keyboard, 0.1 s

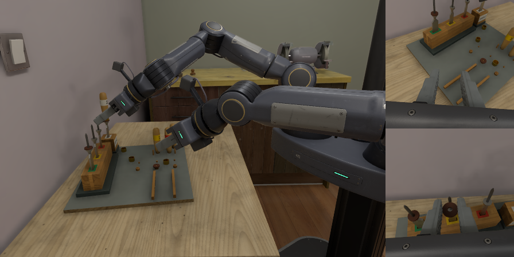R -284 237 742, -83 56 -2, -2 0 100, 22. L -68 244 565, -68 55 49, 59 0 81, 31. Base. Camera 436, -1 35 94, 100 3 0

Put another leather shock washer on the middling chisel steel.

R> a7 x5
